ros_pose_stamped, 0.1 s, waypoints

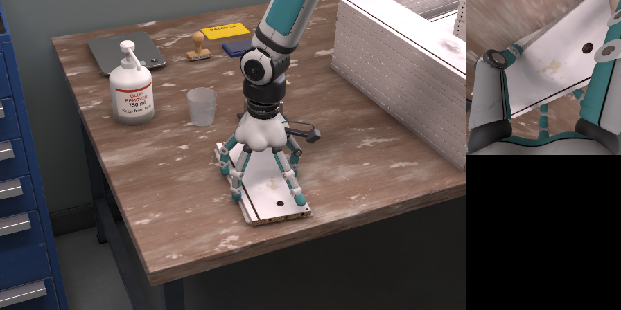R 548 -86 24, 0 0 -100, 78 62 0, 125, tips 0 -67 150, 118 -38 124, 40 60 149, -41 60 149, -118 -38 123. Camera 213 875 797, 31 -75 -58, -92 -38 0
pose: {position: {x: 0.5483, y: -0.0863, z: 0.0239}, orientation: {x: 0.434, y: 0.901, z: 0.000, w: 0.002}}
gripper: {position: 0.1250}
thumb: {thumb_x: 0.0000, thumb_y: -0.0666, thumb_z: 0.1502}
index: {index_x: 0.1180, index_y: -0.0385, index_z: 0.1236}
middle: {middle_x: 0.0401, middle_y: 0.0602, middle_z: 0.1490}
ring: {ring_x: -0.0411, ring_y: 0.0598, ring_z: 0.1488}
little: {little_x: -0.1184, little_y: -0.0384, little_z: 0.1233}

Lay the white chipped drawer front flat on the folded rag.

pose: {position: {x: 0.5481, y: -0.0863, z: 0.0245}, orientation: {x: 0.435, y: 0.901, z: 0.001, w: 0.003}}
gripper: {position: 0.1105}
thumb: {thumb_x: 0.0000, thumb_y: -0.0476, thumb_z: 0.1497}
index: {index_x: 0.1193, index_y: -0.0389, index_z: 0.1225}
middle: {middle_x: 0.0384, middle_y: 0.0494, middle_z: 0.1500}
ring: {ring_x: -0.0392, ring_y: 0.0497, ring_z: 0.1498}
little: {little_x: -0.1196, little_y: -0.0387, little_z: 0.1222}
